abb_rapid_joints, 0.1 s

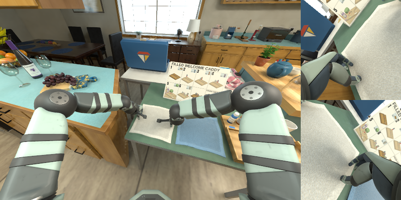R joints 122 14 42 109 54 18 14, 529 -140 816, -1 -1 -100, 97 -26 0, 23, tips 13 15 104, 13 63 105, 5 37 62, -8 34 56. L joints 115 15 46 91 34 8 -30, 591 72 814, -1 1 -100, -96 27 1, 22, tips 12 -15 104, 13 -63 105, 5 -37 63, -8 -34 56. Torso joints 635. Base. Head 0 42. Camera 138 0 1375, 74 0 -67, 0 -100 0
T_ROB_R: MoveAbsJ [122.1,13.9,42.1,108.9,53.8,17.7,13.8], vmax, fine, tool0;
T_ROB_R: g_MoveTo 22.5;
T_ROB_R: Set_thumb [12.8,15.0,104.3];
T_ROB_R: Set_index [12.9,63.3,105.3];
T_ROB_R: Set_middle [5.3,36.9,62.1];
T_ROB_R: Set_ring [-8.4,33.8,55.7];
T_ROB_L: MoveAbsJ [114.6,15.2,45.7,90.7,34.0,8.5,-29.5], vmax, fine, tool0;
T_ROB_L: g_MoveTo 22.1;
T_ROB_L: Set_thumb [12.3,-15.2,104.2];
T_ROB_L: Set_index [12.7,-63.1,105.0];
T_ROB_L: Set_middle [5.0,-36.7,62.5];
T_ROB_L: Set_ring [-8.1,-33.6,55.5];
Set_torso [634.7];
Set_base [0.0,0.0,0.0];
Set_head [0.0,42.0];

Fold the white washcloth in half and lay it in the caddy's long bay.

T_ROB_R: MoveAbsJ [121.7,13.8,41.9,108.7,53.6,17.9,13.8], vmax, fine, tool0;
T_ROB_R: g_MoveTo 22.4;
T_ROB_R: Set_thumb [12.8,14.8,103.7];
T_ROB_R: Set_index [12.8,63.4,105.3];
T_ROB_R: Set_middle [5.3,36.9,62.0];
T_ROB_R: Set_ring [-8.4,33.6,56.2];
T_ROB_L: MoveAbsJ [114.3,15.0,45.6,90.4,33.9,8.3,-29.7], vmax, fine, tool0;
T_ROB_L: g_MoveTo 23.0;
T_ROB_L: Set_thumb [12.4,-15.4,104.5];
T_ROB_L: Set_index [12.7,-63.2,105.1];
T_ROB_L: Set_middle [4.9,-36.8,63.1];
T_ROB_L: Set_ring [-8.1,-33.7,56.1];
Set_base [-0.1,-0.2,0.0];
Set_head [0.1,42.0];
